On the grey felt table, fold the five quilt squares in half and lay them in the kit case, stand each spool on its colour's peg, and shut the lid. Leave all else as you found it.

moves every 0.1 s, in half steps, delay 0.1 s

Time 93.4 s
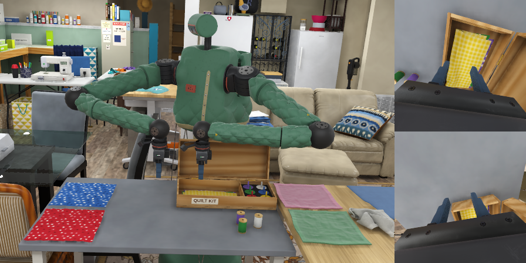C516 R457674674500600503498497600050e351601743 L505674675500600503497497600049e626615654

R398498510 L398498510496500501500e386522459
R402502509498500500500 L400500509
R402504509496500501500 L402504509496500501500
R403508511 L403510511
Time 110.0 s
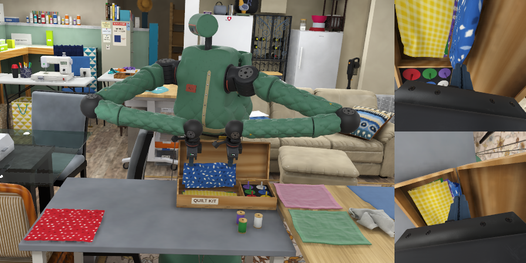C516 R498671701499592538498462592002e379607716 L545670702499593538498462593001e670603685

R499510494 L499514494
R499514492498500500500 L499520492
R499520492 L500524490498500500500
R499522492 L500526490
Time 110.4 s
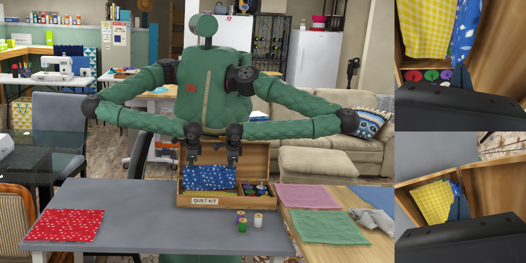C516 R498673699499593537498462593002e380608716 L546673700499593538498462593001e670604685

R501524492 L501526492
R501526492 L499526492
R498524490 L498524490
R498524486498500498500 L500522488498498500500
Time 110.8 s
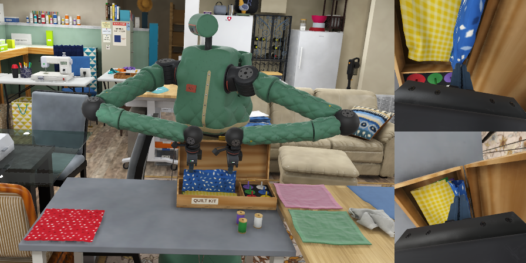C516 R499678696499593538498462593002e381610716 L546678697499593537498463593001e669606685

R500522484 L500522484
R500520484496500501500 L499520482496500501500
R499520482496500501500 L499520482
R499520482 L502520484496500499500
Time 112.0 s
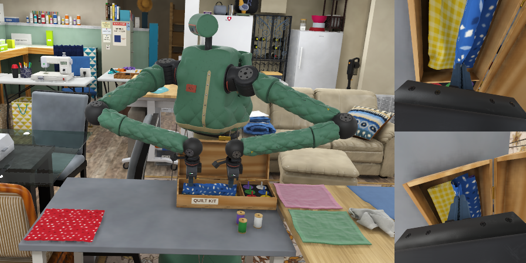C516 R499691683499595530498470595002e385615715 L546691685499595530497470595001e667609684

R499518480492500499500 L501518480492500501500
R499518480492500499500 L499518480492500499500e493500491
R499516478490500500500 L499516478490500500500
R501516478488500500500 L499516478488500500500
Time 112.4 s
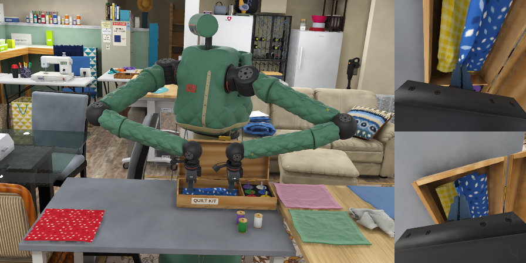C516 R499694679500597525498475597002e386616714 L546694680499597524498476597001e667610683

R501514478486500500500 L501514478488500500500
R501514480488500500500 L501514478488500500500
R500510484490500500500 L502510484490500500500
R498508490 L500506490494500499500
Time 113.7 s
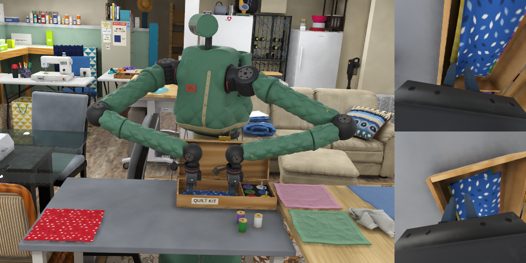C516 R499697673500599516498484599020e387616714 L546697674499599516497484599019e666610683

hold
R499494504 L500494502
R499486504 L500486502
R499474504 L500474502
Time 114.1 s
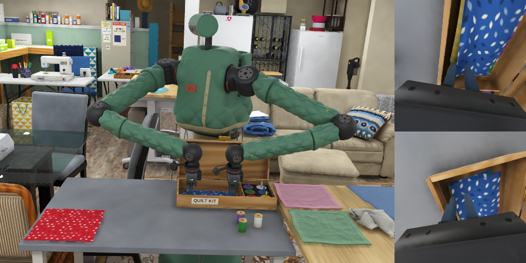C516 R499696673500599516498484599020e386615714 L546696674499599516498484599019e667610683

R498464502 L498464500
R494452501498500500500 L496452501498500498500
R492444501496500501500 L494444501496500499500
R490440500492500499500 L492440499492502499500
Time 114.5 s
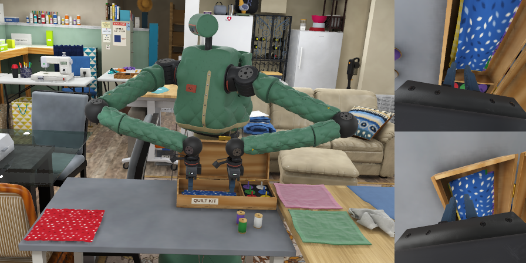C516 R498686673499599514498486599020e384610714 L546686674500599514497486599019e667607683

R490440498488500500500 L490440498488500500500
R490452500490498500500 L490452500488500500500
R492466499492500499500 L492468499492500499500
R496486501 L496486501
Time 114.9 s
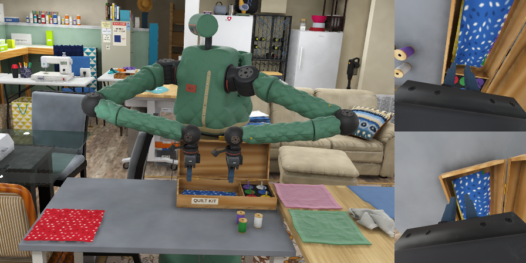C516 R496676672500600507497493600020e381604715 L544676673500600507498493600019e668604683

hold
L500500502
hold
R499500504
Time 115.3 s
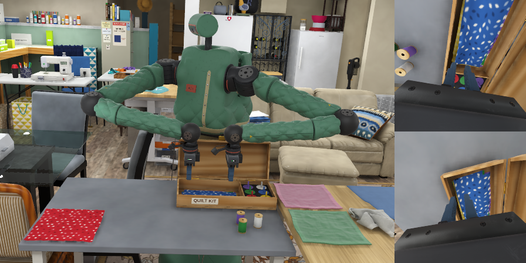C516 R496676672500600507498493600020e380603715 L544675673500600507498493600019e668604682

hold
hold
hold
hold
R488500498500500500530 L487502496498500500530
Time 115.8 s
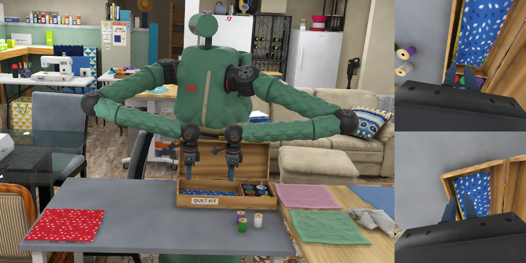C516 R496675672500600507498493600020e380603715 L544675673500600507498493600019e668604682

R470498490 L470500490
R444498480498500500500 L444498480
R425498471 L425498471498500500500e429540444
R411498463496500501500 L412498465
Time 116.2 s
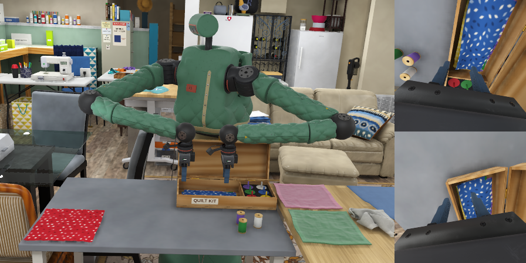C516 R486675668500600506498494600050e374602719 L534675669500600506498494600049e658611675

R411498461 L410496465496500499500
R409496461496500501500 L407496464
R409494463e460480532 L410496465496500501500
R410496465496500501500e462480532 L412496465496500501500
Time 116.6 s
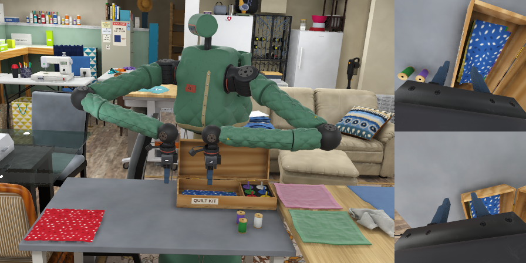C516 R467674660500600504498496600050e364598727 L515674661500600504498496600049e640619664

R412496465 L410496465496500501500
R407498462496500499500 L405496462496500501500
R407496460496500499500 L405496462496500501500
R409498463496500501500 L410500465496500501500e407514464
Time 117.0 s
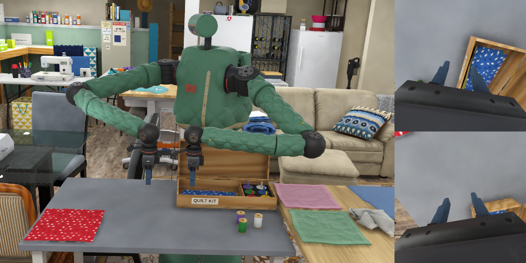C516 R448674651500600502498498600050e357596735 L496674652500600502498498600049e621625655

R409500463 L410500465494500501500e404510466
R410504465498500500500 L412504465e404512470
R410508465498500500500 L408508466e401514473
R408512466 L408512468
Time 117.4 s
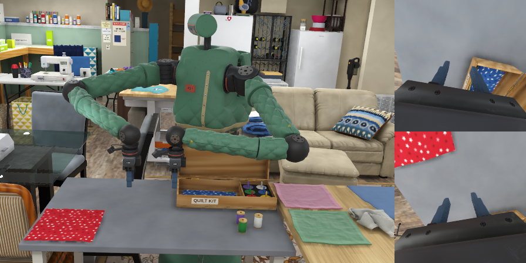C516 R429674643500600501497499600050e352594740 L477674645500600500498500600049e602628649

R408514466 L408514468
R408516468 L408516468
R410516467 L408516468
R410518467 L410516469
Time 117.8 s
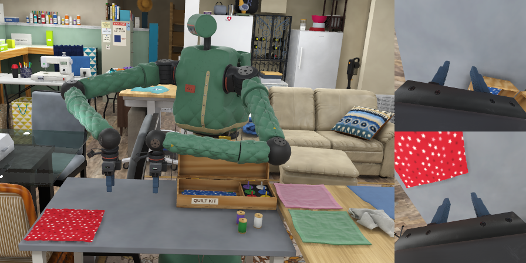C516 R410677636500600501497499600050e349595744 L457677637500600500498500600049e583630646

R412516467 L412516469
R410516467 L410516467
R412516467 L410516467
R412518467 L412516469e397494502
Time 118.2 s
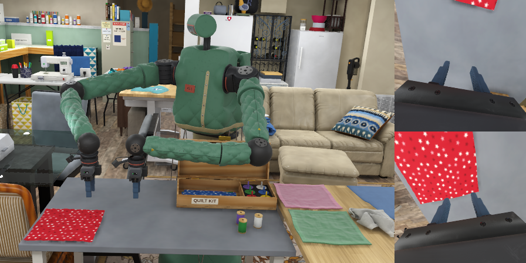C516 R391681629500600501497499600050e349597745 L438681630500600500498500600049e564631645

R412516465 L412518467e391490505
R414516465 L412516467
R412516465 L410516465
R414516467 L414516467
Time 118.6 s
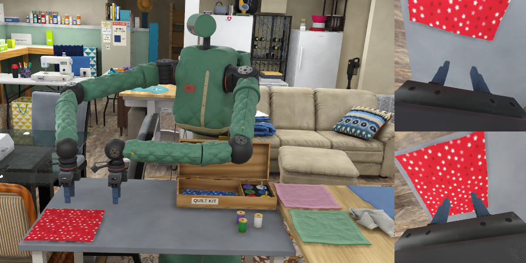C516 R372685621501600501497499600050e351599743 L419684623501600500498500600049e544629647

R416516466 L416516468
R425520471 L425522471
R438528475 L438528475
R457538484 L459538482
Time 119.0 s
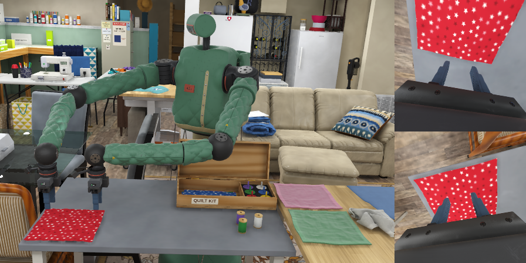C516 R355689615501600501497499600050e355601738 L403689617501600500498500600049e525628652

R476546489 L474546490
R489552496 L491554495
R498552500 L498552500
R504542501 L504542501e472508516
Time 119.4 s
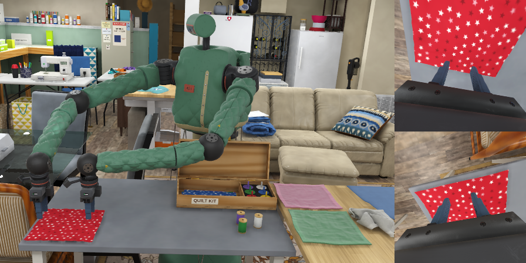C516 R352700613500600501497500600050e359607735 L399699615500600500498500600049e520631655

R502524502 L502528502
R502512502 L504512499
hold
L502500502
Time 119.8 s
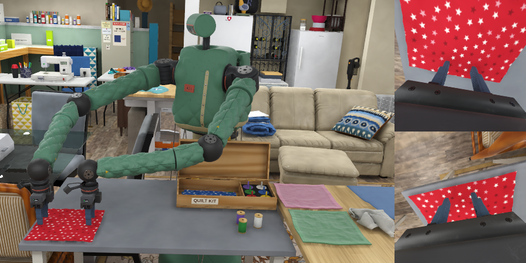C516 R351703613500600500497500600050e360609735 L399703615500600500498500600049e519632656

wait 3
R504498501 L504498501
R506498501 L506498501
R506498501
hold
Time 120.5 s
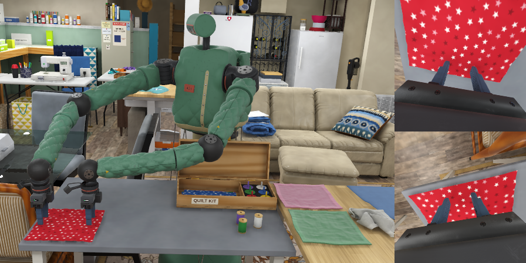C516 R352703613500600500498500600050e360609735 L399703615500600500498500600049e520632656

hold
R503502504 L502504502
R503506506 L502506502
R503512508 L504512501
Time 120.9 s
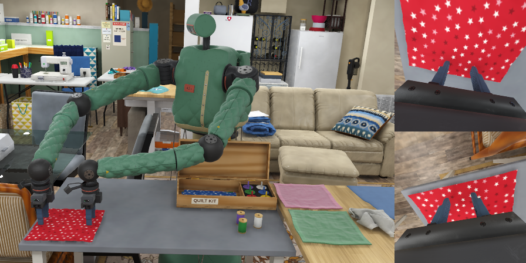C516 R352704613500600500497500600050e360609735 L399704615500600500498500600049e519632656

R502512510 L504514501
R502512510 L502514502
R501508508 L502508502
hold
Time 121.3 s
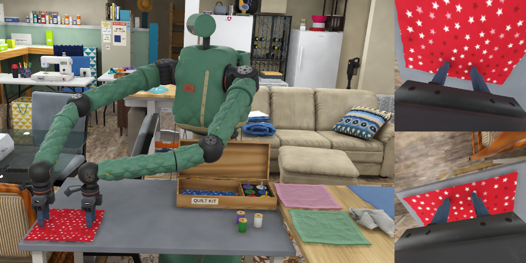C516 R352706615500600500497500600050e359610736 L399706615500600500498500600049e519633657

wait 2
R504500501 L502502502
R504504501 L502504502
R502506502 L502506502
R502506502 L502508500
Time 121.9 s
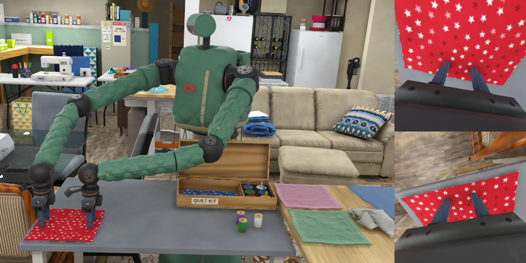C516 R352707615500600500497500600050e360611736 L399707615500600500498500600049e519634657

R502506502 L502508502
R502508502 L502508502
R502508502 L502508502
hold
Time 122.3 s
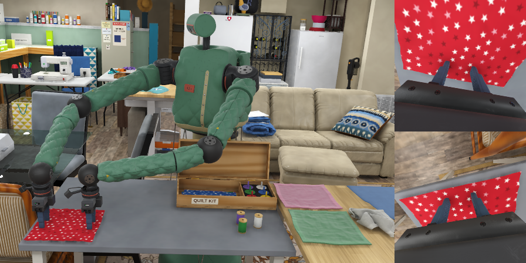C516 R352708615500600500497500600050e360611735 L399708615500600500498500600049e518634657

R502508502500500500500
hold
L502508502
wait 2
R502508502500500500493 L502508502500500500493
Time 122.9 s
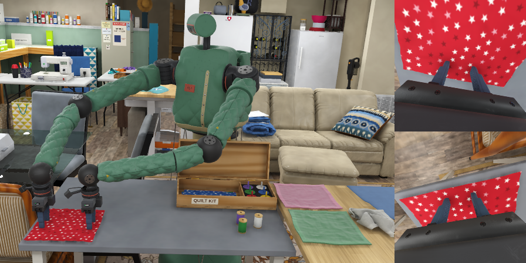C516 R352708615500600500497500600050e360612735 L399708615500600500498500600049e518634657

hold
hold
hold
R503508504500500500494 L502506502500500500494
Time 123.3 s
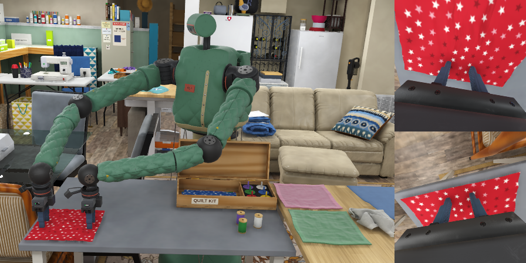C516 R352708614500600500497500600044e361612735 L399708615500600500498500600043e518634658

R503506504
hold
hold
R503508504500500500494 L503506504500500500494
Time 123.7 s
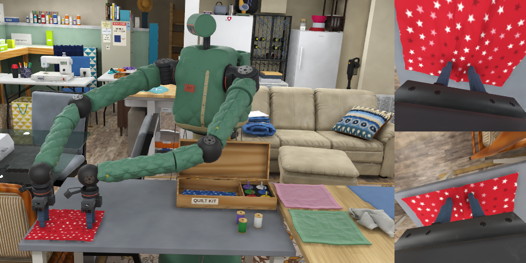C516 R352708614500600500497500600038e360612735 L399708615500600500498500600037e518634657

hold
R503506504
hold
R502506502500500500494 L504506501500500500494
R502508502
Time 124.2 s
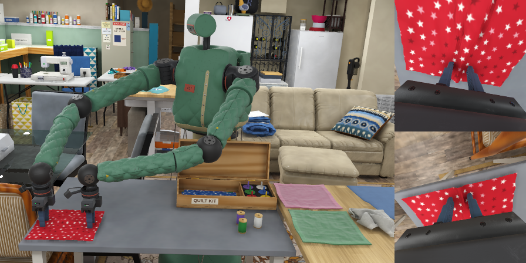C516 R352708614500600500497500600027e360612735 L399708615500600500497500600026e518634657

hold
L502508502
R503506504500500500494 L502508502500500500494
hold
hold
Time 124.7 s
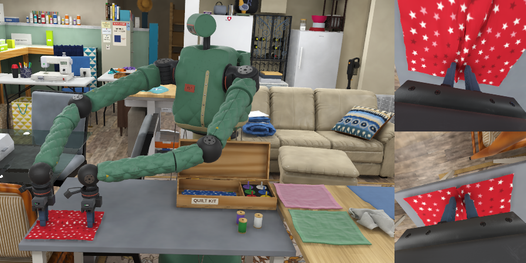C516 R352708614500600500497500600021e360612735 L399708615500600500497500600021e518634658

R502508502 L504506501
R502508502500502500494 L504506501500502500494
hold
L502508502500500500500
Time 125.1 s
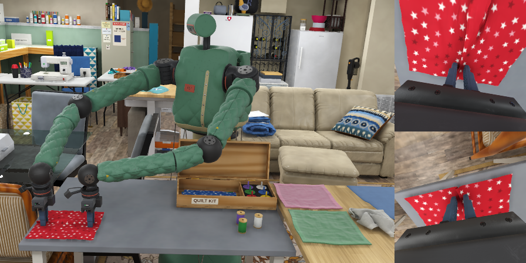C516 R352708614500600500498500600016e360612735 L399708615500600500498500600015e518634657

R503506504
R503506504500500500492 L503508504500500500492
R503506504500500500492 L503506504500500500492
R502508502 L504506501500500500495
hold
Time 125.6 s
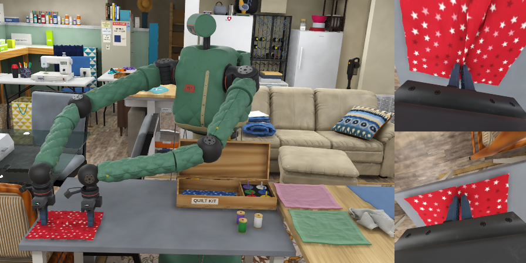C516 R352708615500600500498500600007e360612735 L399708615500600500498500600006e518634657

R502506502 L502508502
L503508504
R502506502500500500495
hold
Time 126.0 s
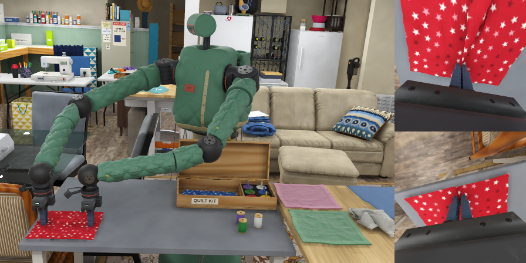C516 R352708615500600500498500600002e360612735 L399708615500600500498500600001e518634658

R502508500 L503506504
hold
R502506502
L503508504
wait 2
R502498500 L503500504
R502488500 L503488504
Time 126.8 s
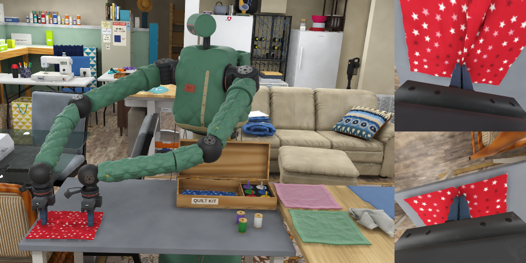C516 R352708615501600500498500600002e360612735 L399708615500600500498500600001e518634657

R502466502 L502468502
R503446504 L504448501
R503434504 L505436503
R505434503 L505434503
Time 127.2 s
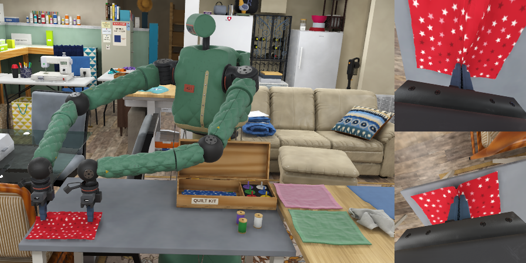C516 R352699615500600500498500600002e357607738 L399699615500600500498500600001e520631655

R502436502500500502500 L502438502
R502438500 L502440500
R504440499 L502438500e485468492
R504436501 L502438502e487466492
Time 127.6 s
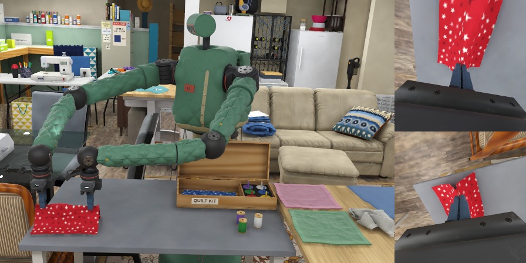C516 R352685614500600500498500600002e354600739 L399686615500600500498500600001e522626652

R503440504 L502440502
R503436504 L502436502
R502436502 L504436501
R504438501 L504438501
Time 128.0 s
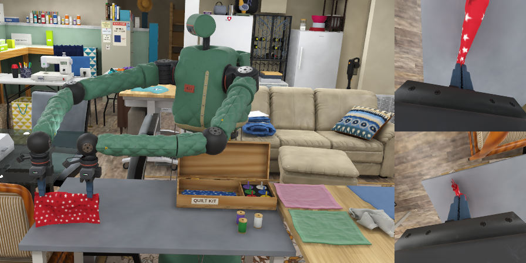C516 R352673615500600500498500600002e351594741 L399673615500600500498500600001e522621650

R507440503 L507440503
R511448506 L513448506
R524456512 L524456512502500502500
R537466519502500500500 L537468519e523492490
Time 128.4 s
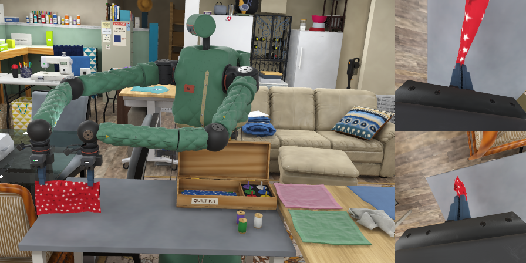C516 R354662616500600500498500600002e349589743 L401662616500600500498500600001e525617647

R555480528504500501500 L553480528504500499500e537502490
R566490534506500501500 L564490535506500499500e545510491
R571498538506500499500 L573498537506500499500
R573500539506500499500 L575500539506500501500
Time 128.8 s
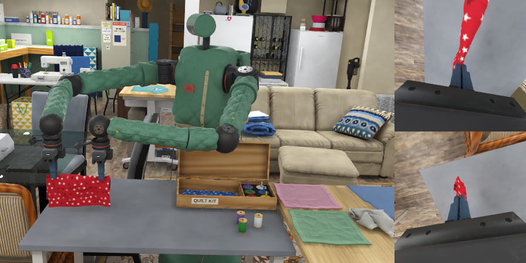C516 R366659622499600503498497600002e347587746 L413658623500600503498497600001e538619644

R575502541506500499500 L575502541506500501500
R575500541506500501500 L575502541508500499500
R577500541506500499500 L577504541508500499500
R575500539506500499500 L575502539506500499500
